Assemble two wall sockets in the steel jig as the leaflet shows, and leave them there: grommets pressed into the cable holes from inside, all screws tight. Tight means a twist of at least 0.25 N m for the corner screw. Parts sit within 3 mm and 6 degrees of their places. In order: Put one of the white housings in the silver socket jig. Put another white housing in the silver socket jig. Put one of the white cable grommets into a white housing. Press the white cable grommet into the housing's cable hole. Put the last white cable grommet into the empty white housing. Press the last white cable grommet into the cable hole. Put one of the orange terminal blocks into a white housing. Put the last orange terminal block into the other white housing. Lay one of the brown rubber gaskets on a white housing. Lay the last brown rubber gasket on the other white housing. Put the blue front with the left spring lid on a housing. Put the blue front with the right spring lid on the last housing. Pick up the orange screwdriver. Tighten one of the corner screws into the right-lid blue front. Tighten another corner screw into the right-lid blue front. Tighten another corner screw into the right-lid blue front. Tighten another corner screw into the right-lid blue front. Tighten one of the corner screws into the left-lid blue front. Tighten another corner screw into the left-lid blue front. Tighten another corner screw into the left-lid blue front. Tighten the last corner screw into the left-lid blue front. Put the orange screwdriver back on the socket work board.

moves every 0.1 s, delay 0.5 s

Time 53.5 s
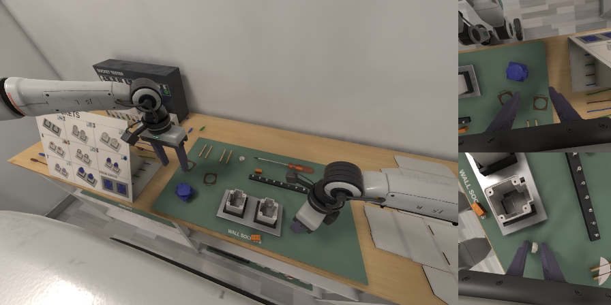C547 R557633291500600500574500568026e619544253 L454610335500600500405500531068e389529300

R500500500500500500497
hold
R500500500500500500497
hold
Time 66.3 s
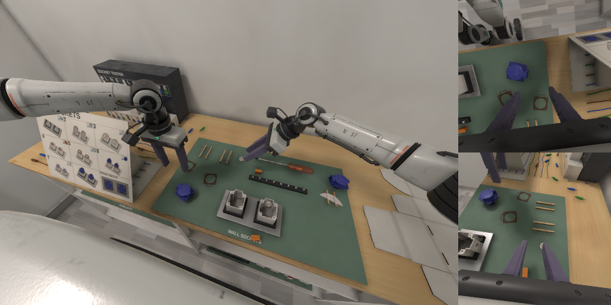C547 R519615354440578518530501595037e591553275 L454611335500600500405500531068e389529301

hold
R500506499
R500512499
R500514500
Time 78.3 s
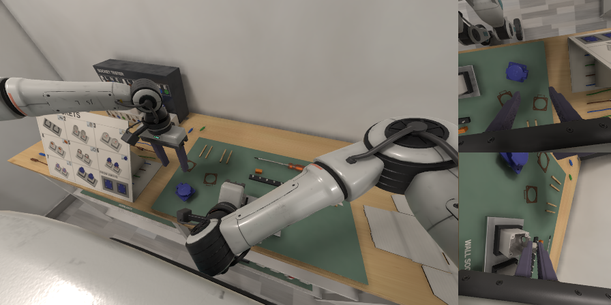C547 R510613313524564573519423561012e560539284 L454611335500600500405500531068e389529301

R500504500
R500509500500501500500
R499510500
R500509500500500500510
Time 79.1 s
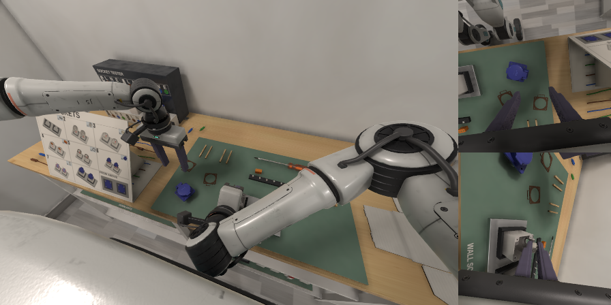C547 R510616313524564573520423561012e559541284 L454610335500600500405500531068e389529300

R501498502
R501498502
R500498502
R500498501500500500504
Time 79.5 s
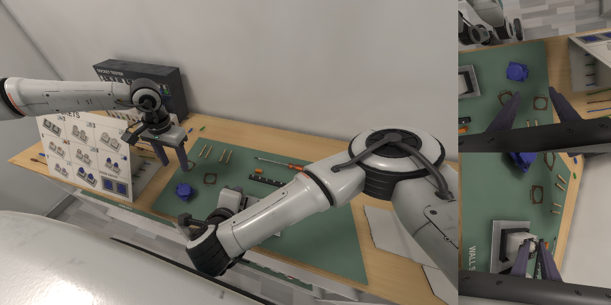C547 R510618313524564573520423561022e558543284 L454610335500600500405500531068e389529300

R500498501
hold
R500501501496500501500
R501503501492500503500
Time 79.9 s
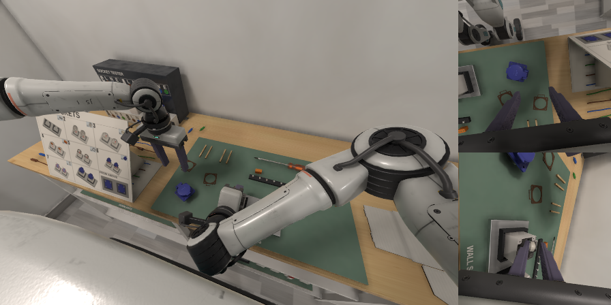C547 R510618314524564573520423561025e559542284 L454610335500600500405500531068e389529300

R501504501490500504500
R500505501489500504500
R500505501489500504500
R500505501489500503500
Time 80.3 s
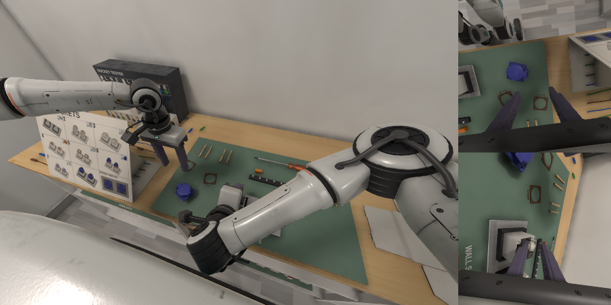C547 R510617314524564573520423561029e559542284 L454610335500600500405500531068e389529301

R500505501489500503500
R500506500489500504500
R500506500491500504500
R500505501493500503500
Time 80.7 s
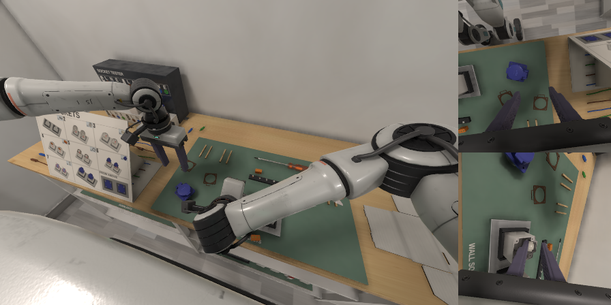C547 R510618315521575563524434571029e565541284 L454610335500600500405500531068e389529301

R500505501492500502500
R500506500490500503500
R501505500490500504500
R500503500490500504500
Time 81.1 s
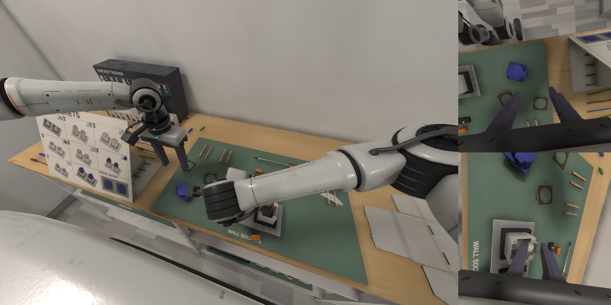C547 R510621315517585549527448581029e571541283 L454610335500600500405500531068e389529300

R500502500489500503500
R500502500489500504500
R500503500489500504500
R500503499488500504500
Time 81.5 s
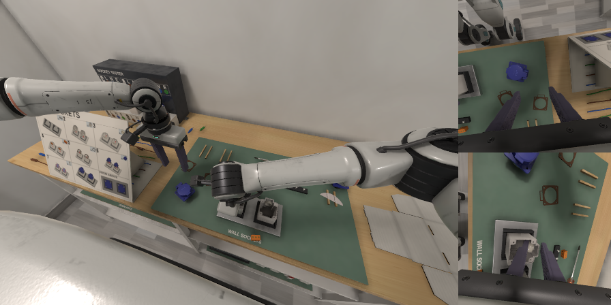C547 R510623315513592537529460587029e574542282 L454610335500600500405500531068e389529300

R499502499487500504500
R500502500487500504500
R500501500492499503500
hold
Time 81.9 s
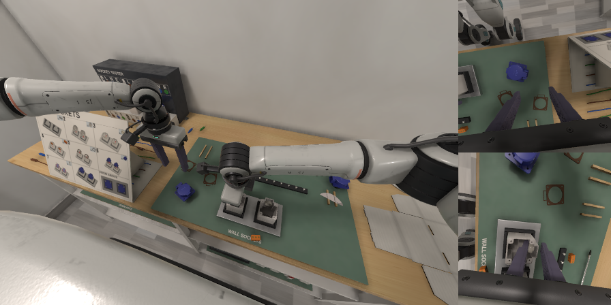C547 R511624315507597522531477592029e577543282 L454610335500600500405500531068e389529300

R500500500500500500500
hold
R500500500500500500495
R500500499
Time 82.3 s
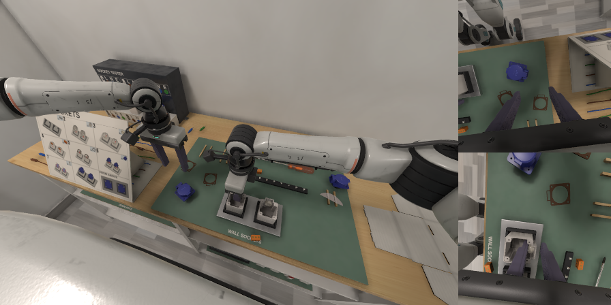C547 R510625315501600503532497595029e577546281 L454610335500600500405500531068e389529300

R499500498500500500491
R499499498
R500499498
R500499498
hold
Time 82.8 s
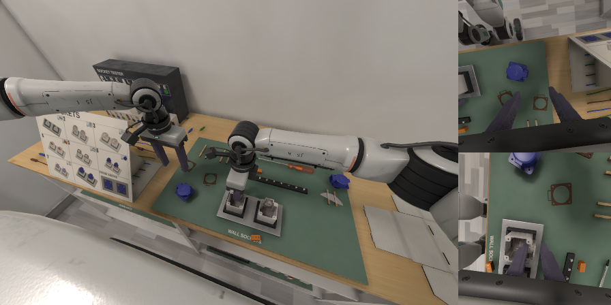C547 R510625315500600500531500595029e577547281 L454610335500600500405500531068e389529300

hold
R500500500500500500480
hold
hold
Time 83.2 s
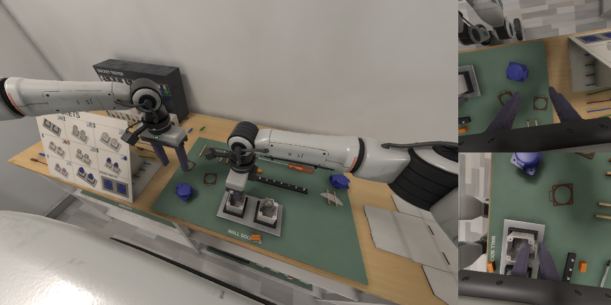C547 R510625314500600500531500595020e577547281 L454610335500600500405500531068e389529300

hold
hold
hold
R500501501
R501501502
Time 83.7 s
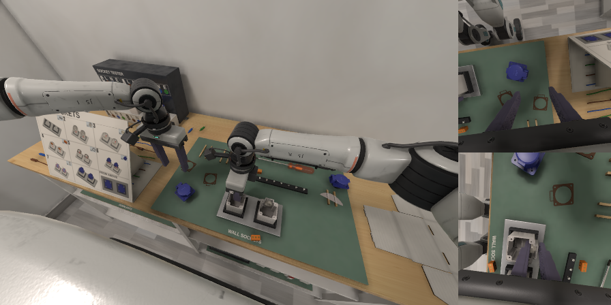C547 R510625314500600500531500595019e577546281 L454610335500600500405500531068e389529300

R501500503
R502500505
R502500506
R502500507
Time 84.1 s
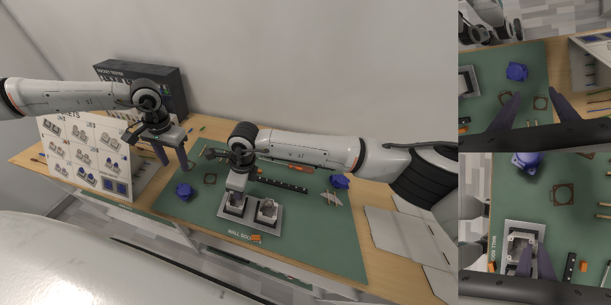C547 R510625314500600500531500595012e577546281 L454610335500600500405500531068e389529301

R503500508
hold
hold
hold
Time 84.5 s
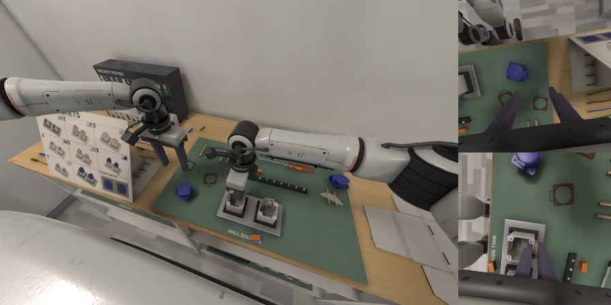C547 R510625314500600499531501595012e577547281 L454610335500600500405500531068e389529301

R502500507
R502500505
R501501503
R500501501
R500501500
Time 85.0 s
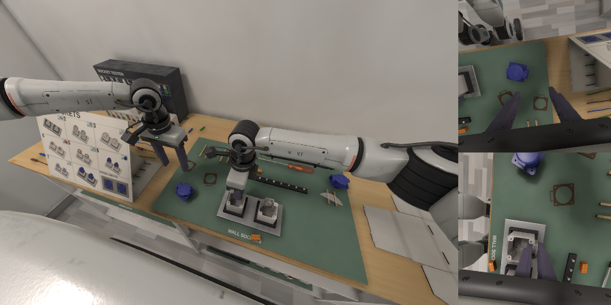C547 R510625314499600498531502595012e577547282 L454610335500600500405500531068e389529301

hold
hold
R500500500500500500512
hold
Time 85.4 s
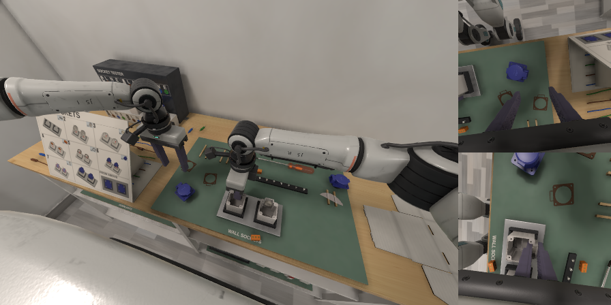C547 R510625314500600499531501595012e577547281 L454610335500600500405500531068e389529301

hold
hold
R500496500
R500484500
R500474500
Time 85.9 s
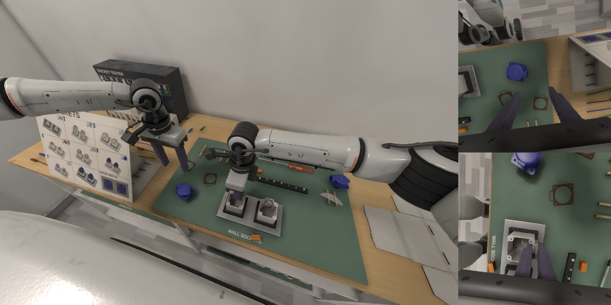C547 R510625314500600500531500595012e577547281 L454610335500600500405500531068e389529301

R500471500
R500477500
R500488500
hold
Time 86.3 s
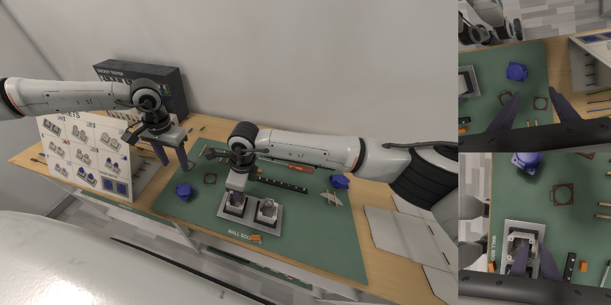C547 R510624314500600500531500595024e577546281 L454610335500600500405500531068e389529300

hold
R511502515500499500508
R523504531500497500500
R530505541500496500500
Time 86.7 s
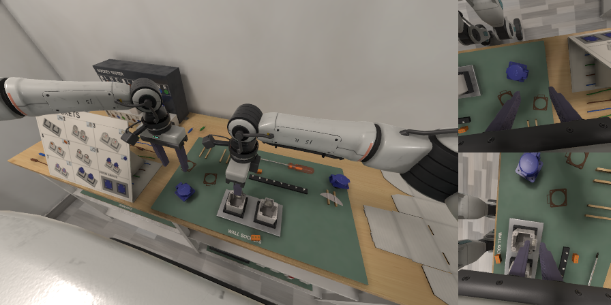C547 R510613314500600500531500595024e578540282 L454610335500600500405500531068e389529301

R532506544500495500500
R533506546500495500500
R532507544501495500500
R523515531501496500500
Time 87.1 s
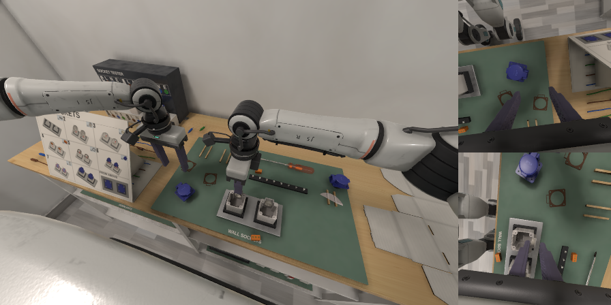C547 R512613316500600500531500595024e579540282 L454610335500600500405500531068e389529301

R513522518
R505516508
R501506502
hold
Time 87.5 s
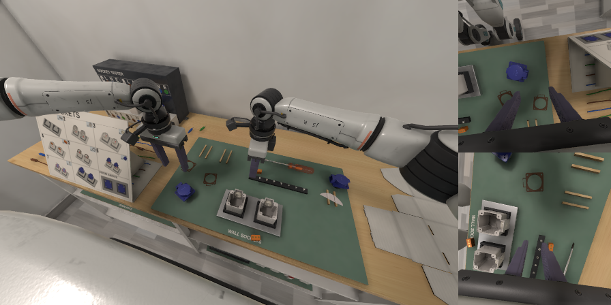C547 R526615335500600499524501597032e578541281 L454610335500600500405500531068e389529301

hold
R500509500500500500496
R499518500
R499518500
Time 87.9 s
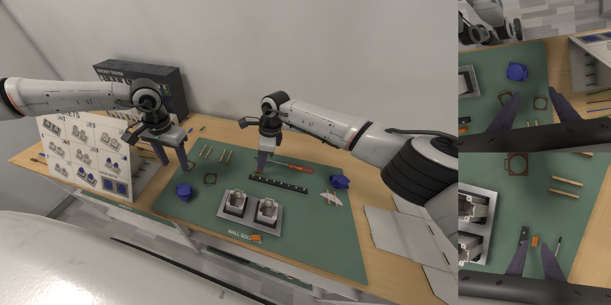C547 R533622344500600499521501598032e574545282 L454610335500600500405500531068e389529300

R500513500
R500507500501500500495
hold
R500500500
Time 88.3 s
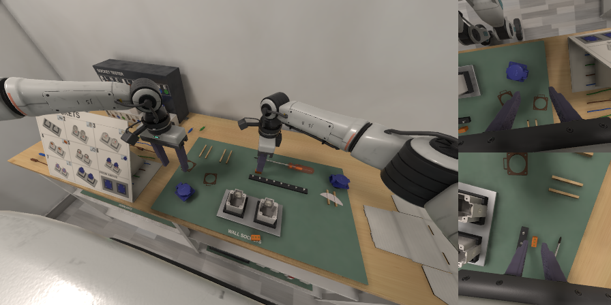C547 R533624344500600500521500598032e574546282 L454610335500600500405500531068e389529301

hold
R500500500500500500496
hold
R500500500500500500496
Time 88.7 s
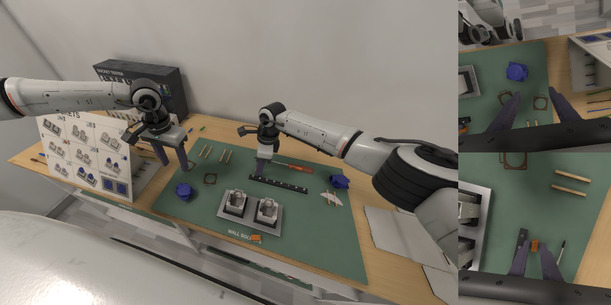C547 R533630344500600500521500598026e573549282 L454610335500600500405500531068e389529300

hold
R500500500500500500496
hold
R500500500500500500496
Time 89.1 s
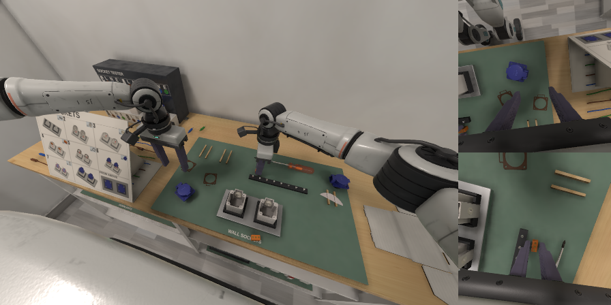C547 R533630344500600501521499598022e573549282 L454610335500600500405500531068e389529301

hold
R500500500500500500496
hold
hold
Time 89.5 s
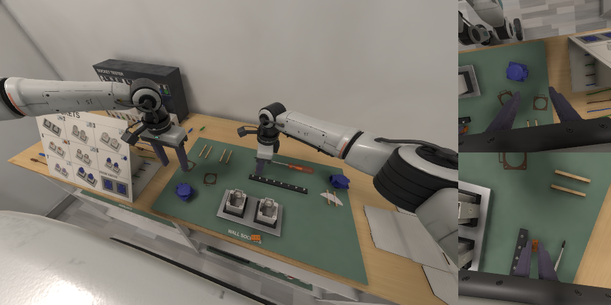C547 R533630344500600501521499598014e573549282 L454610335500600500405500531068e389529301

hold
R497481495499500500500
R492463487497501500500
R481464471493502501500
R470475455489503503500
R465479448488504503500
R465479447488505503500
R466481449488505503500
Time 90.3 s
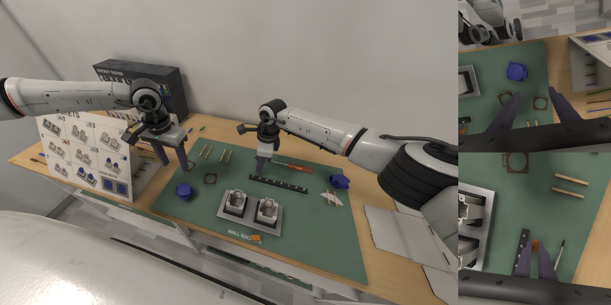C547 R532624342500600500521500598013e574547282 L454610335500600500405500531068e389529300

R470485455489504503500
R480499470492502502500
R491511486
R497511496
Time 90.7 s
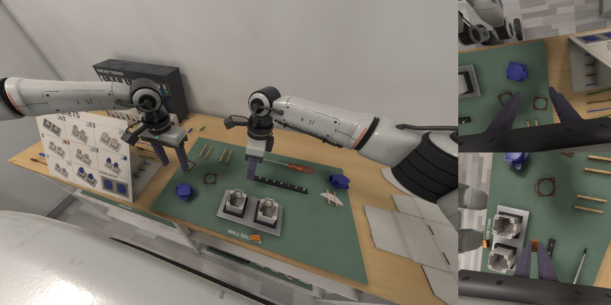C547 R519613323496599486526515596013e577542282 L454610335500600500405500531068e389529300

hold
hold
hold
R500511499
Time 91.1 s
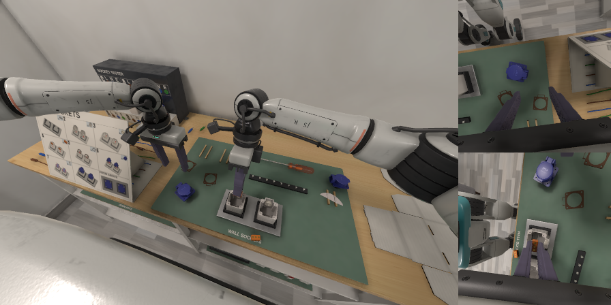C547 R508609308492596474529528592013e575543282 L454610335500600500405500531068e389529301

R499520498
R499522497
R499519497
R499517497
R499515496
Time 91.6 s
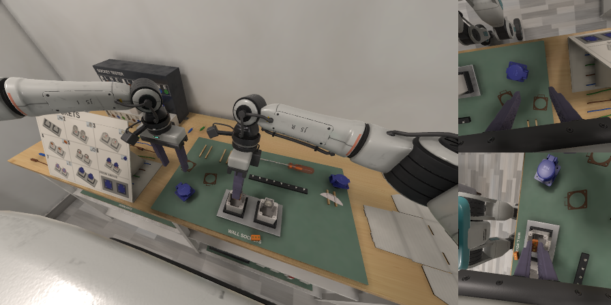C547 R508611307492596473529528591013e575545282 L454610335500600500405500531068e389529301

R499511498
R499507499
R500503500
hold
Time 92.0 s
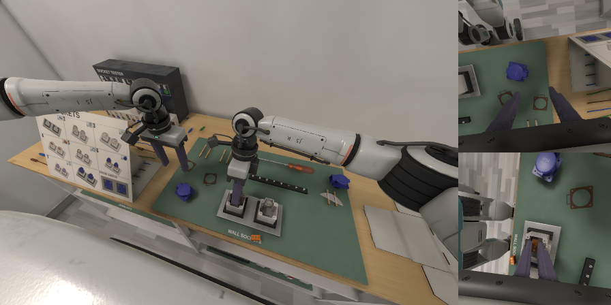C547 R507620306492596473529528591013e575549281 L454610335500600500405500531068e389529300

hold
hold
hold
hold
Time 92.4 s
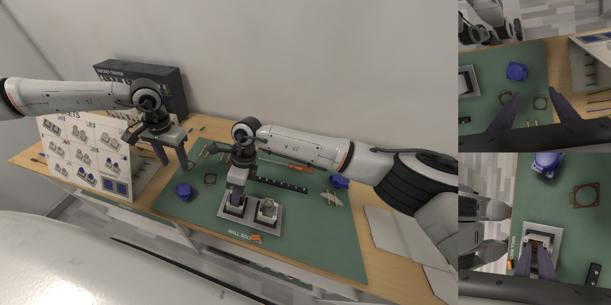C547 R507625305492596473529528591013e574552281 L454610335500600500405500531068e389529301

hold
R501500501500500500510
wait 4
R499500500500500500496
hold
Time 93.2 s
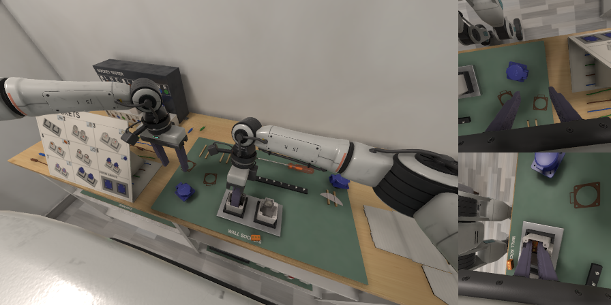C547 R507625305491596473529528591013e575552281 L454610335500600500405500531068e389529301

hold
hold
hold
hold
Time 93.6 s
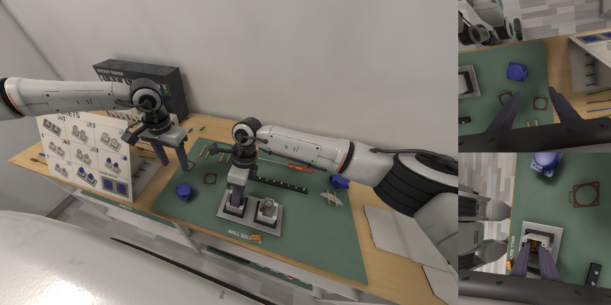C547 R507625305491596473529528591021e575552281 L454610335500600500405500531068e389529301

hold
hold
R500500499
hold
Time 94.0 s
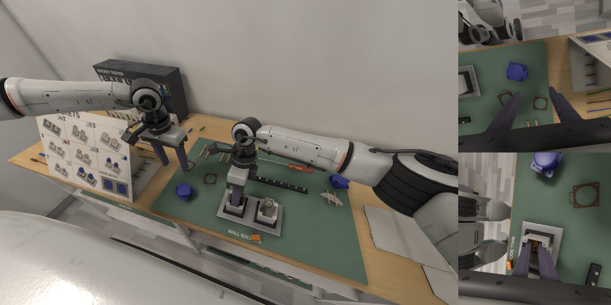C547 R507625305491596473529528591017e574552281 L454610335500600500405500531068e389529301

hold
hold
hold
hold
R500497501501500500500
